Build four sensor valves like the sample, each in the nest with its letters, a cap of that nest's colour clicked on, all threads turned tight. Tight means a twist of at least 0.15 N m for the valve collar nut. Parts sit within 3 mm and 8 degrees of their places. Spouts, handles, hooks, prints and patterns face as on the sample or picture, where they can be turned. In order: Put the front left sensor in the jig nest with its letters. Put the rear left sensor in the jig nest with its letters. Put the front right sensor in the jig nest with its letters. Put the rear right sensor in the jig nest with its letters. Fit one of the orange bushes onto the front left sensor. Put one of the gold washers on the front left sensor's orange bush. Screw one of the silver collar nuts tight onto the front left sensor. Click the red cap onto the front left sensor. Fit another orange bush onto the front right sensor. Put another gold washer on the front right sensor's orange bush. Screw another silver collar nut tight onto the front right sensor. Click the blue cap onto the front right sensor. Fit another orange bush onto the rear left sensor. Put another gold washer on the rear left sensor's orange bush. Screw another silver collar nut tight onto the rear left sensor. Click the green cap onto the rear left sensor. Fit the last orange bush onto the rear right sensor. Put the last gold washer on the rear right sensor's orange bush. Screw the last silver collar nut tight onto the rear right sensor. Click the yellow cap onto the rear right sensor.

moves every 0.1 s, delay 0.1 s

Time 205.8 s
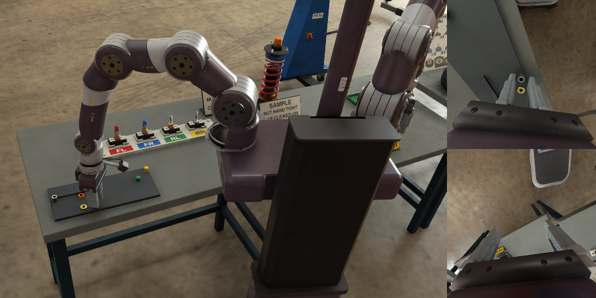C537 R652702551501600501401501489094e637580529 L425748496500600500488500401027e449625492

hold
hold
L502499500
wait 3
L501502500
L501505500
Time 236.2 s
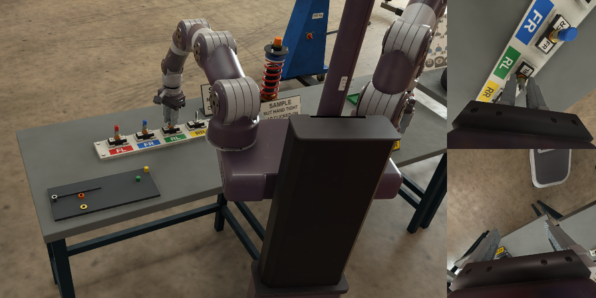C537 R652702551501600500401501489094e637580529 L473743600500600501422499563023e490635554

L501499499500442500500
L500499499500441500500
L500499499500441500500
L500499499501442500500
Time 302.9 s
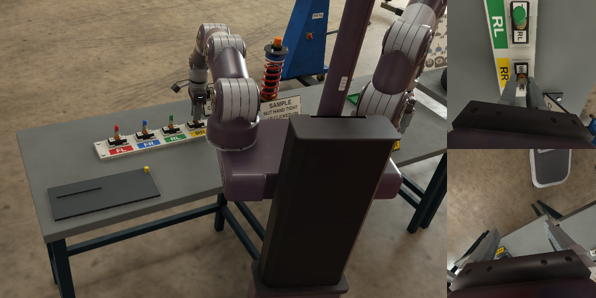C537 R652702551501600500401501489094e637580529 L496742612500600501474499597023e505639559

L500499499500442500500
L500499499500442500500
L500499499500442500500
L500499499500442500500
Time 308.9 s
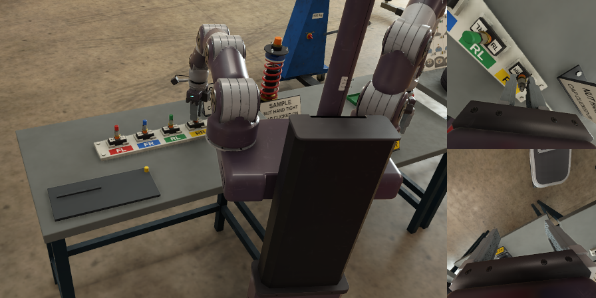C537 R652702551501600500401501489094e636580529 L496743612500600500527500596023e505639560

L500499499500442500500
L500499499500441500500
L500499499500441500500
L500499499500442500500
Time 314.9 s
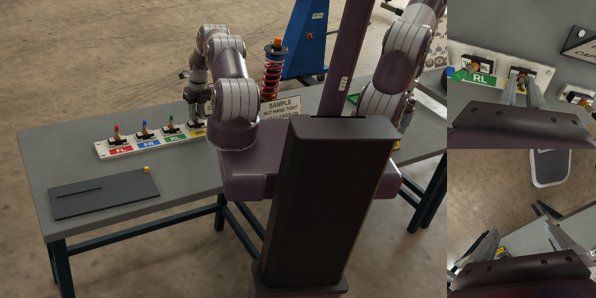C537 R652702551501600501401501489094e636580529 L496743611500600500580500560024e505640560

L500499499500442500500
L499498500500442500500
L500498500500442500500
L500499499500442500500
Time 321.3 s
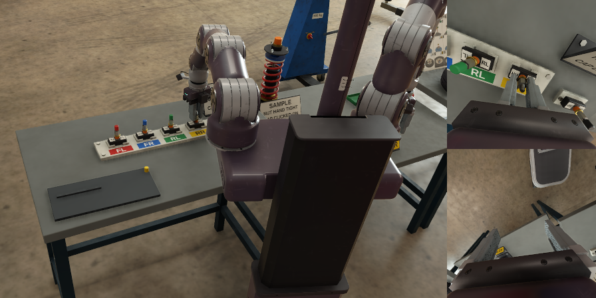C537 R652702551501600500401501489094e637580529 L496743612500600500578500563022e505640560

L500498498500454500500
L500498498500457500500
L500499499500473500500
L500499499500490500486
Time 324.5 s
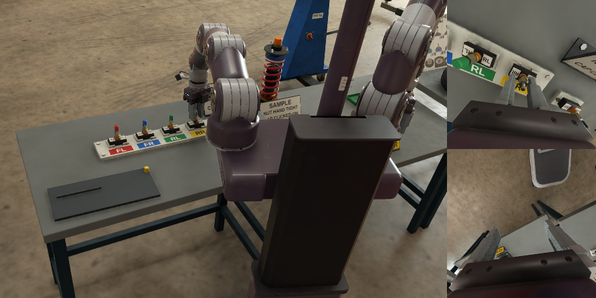C537 R652702551501600500401501489094e637580529 L496742611500600500573500568027e505639559

L494473487500498500500
L488478476500495500500
L481491463500490500500
L477503455499483500500
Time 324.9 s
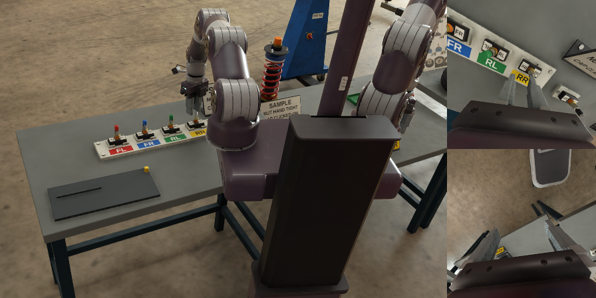C537 R652702551501600500401501489094e637580529 L493733606500600501571499571027e503627557

L476509453499477500500
L476511452499474500500
L476510451500473500500
L476510452500473500500
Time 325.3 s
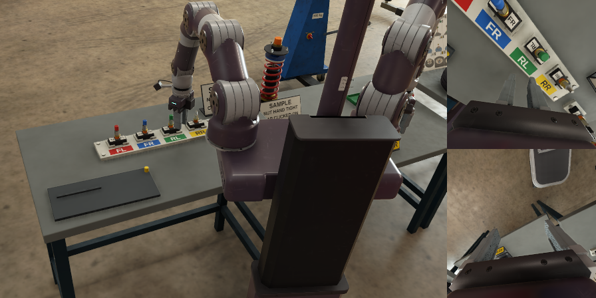C537 R652702551501600500401501489094e637580529 L481737585500600501541499591027e495621550

L475510452499473500500
L475510452499473500500
L476510451499473501500
L476510452499474501500
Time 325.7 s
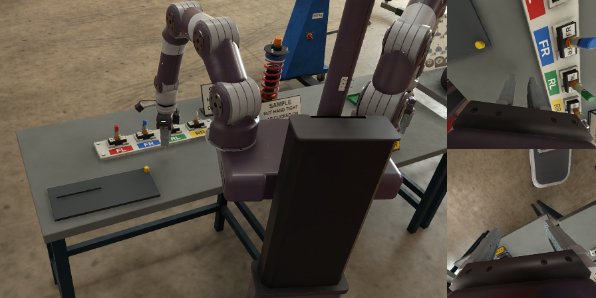C537 R652702551501600500401501489094e637580529 L470741565500600501502499600027e484619542

L477510453499475501500
L479509458500479500500
L483507466500485500500
L488506477499492501500
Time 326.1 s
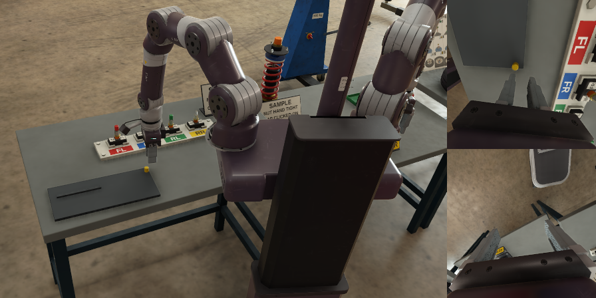C537 R652702551501600501401501489094e637580529 L460745547500600501468499595027e473620533

L494506488499497501500
L498505495
hold
L500500499
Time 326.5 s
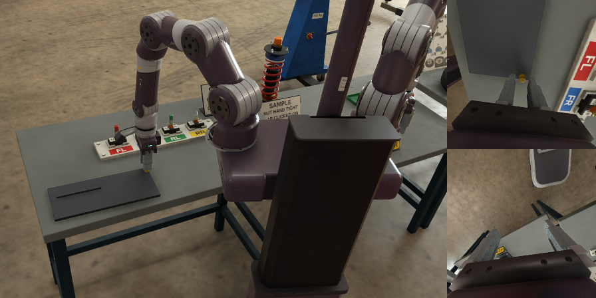C537 R652702551501600500401501489094e637580529 L457748542500600500464500593027e469623530

hold
hold
L500499499
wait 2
L500500500500497500500
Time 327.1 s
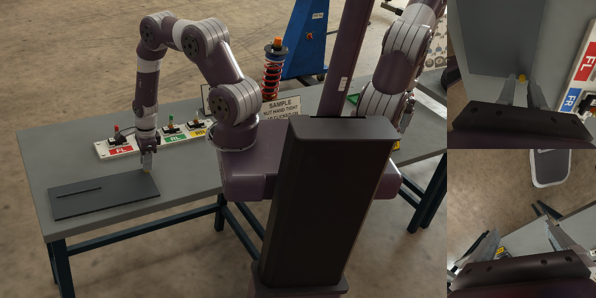C537 R652702551501600500401501489094e637580529 L457748542499600500464500593027e469623530

L501501500501495500500
L501502500501494500500
L501504500500495500500
L501506500500497500500
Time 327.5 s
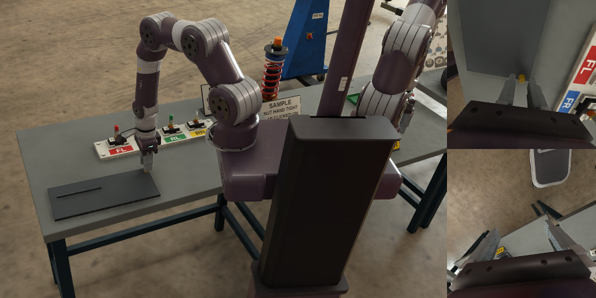C537 R652702551501600501401501489094e637580529 L457749542499600500457499590027e469624530

L501508499
L500508499
L500505499
L500502499
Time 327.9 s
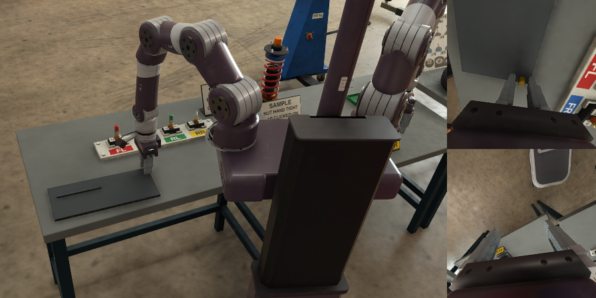C537 R652702551501600500401501489094e637580529 L457753542500600500456500590027e469627531

L500500499500500500473
hold
hold
hold
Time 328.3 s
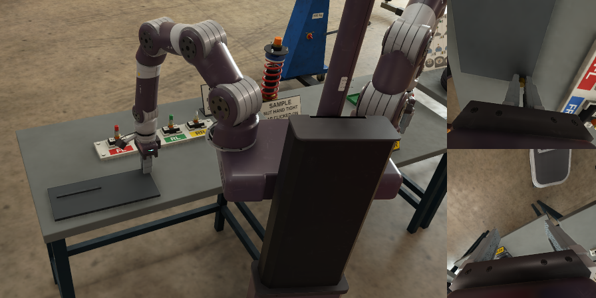C537 R652702551501600500401501489094e637580529 L457753542500600500456500590013e469628531

L501498500
L502492503
L505487508500499500500
L513485522500494500500
L520485537500489500500
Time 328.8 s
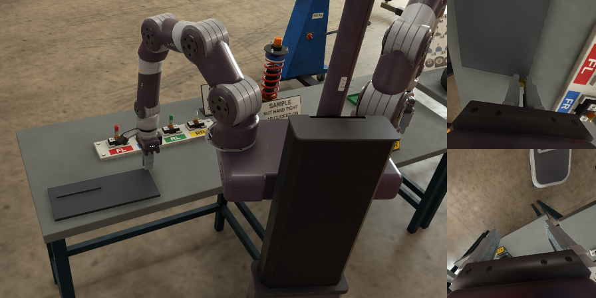C537 R652702551501600501401501489094e637580529 L459750545500600500454500589013e470625532

L524486545500483500500
L526486548500478500500
L526486549501476499500
L526486549501475499500
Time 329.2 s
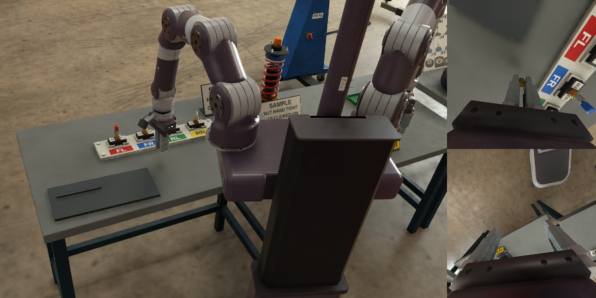C537 R652702551501600500401501489094e636580529 L470743565499600499432500573013e482621541

L526486548501474499500
L526485548501473500500
L526485548501474499500
L525485549501475499500
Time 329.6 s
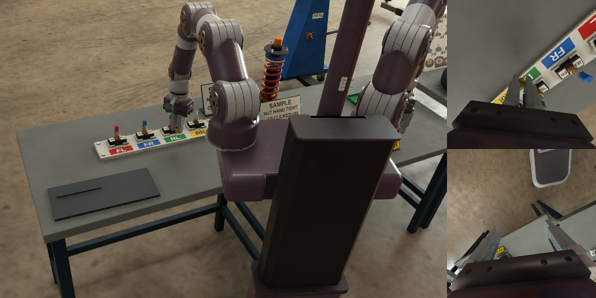C537 R652702551501600501401501489094e636580529 L482737585499600500409499542013e493621549

L525486548500476499500
L524487546500479500500
L520490539501486500500
L515495528501492500500
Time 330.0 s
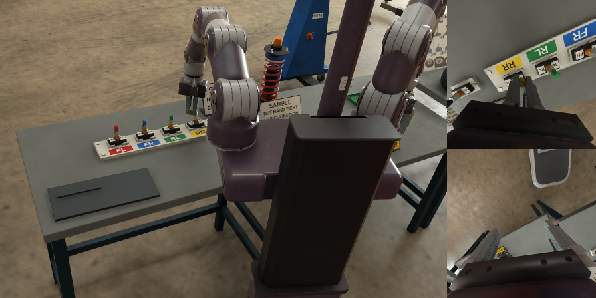C537 R652702551501600501401501489094e636580529 L493732605499600499401499511013e502625556

L508501516
L502505506
L500505500
hold
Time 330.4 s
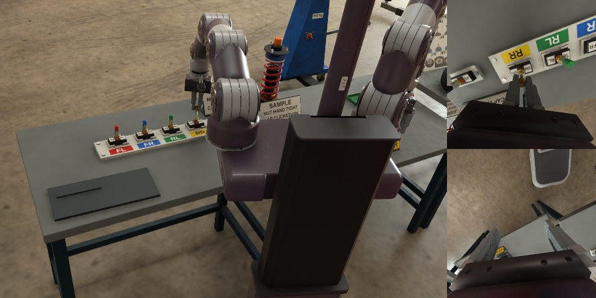C537 R652702551501600501401501489094e636580529 L496733612499600500400499506013e505631558

hold
hold
L500499499
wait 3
L499500499
L499502499
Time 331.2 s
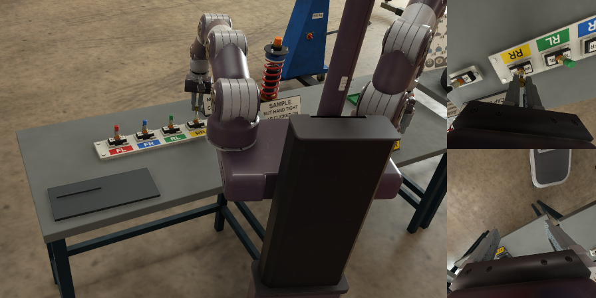C537 R652702551501600500401501489094e637580529 L496733612500600500400500506013e505631559

L500503498
L500503498
L500504499
hold
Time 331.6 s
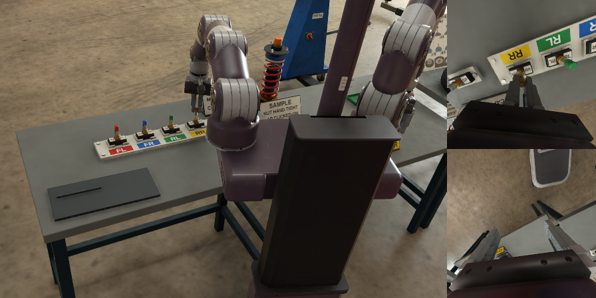C537 R652702551501600500401501489094e637580529 L496735611500600500400500506013e505632559

hold
hold
hold
L499502499
L499506499
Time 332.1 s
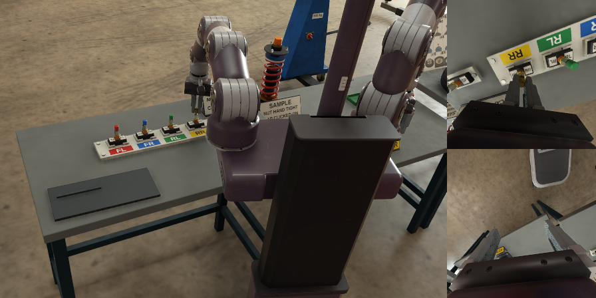C537 R652702551501600500401501489094e637580529 L496735612500600500400500506013e505633559

L500508499
L500509499
L500512498
L500516498
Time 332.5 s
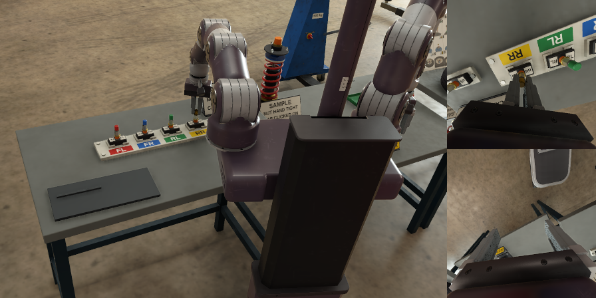C537 R652702551500600501401501489094e637580529 L496737612499600500400499506013e505635559

L500517498
L500518498
L500519498499500499500
L500518498
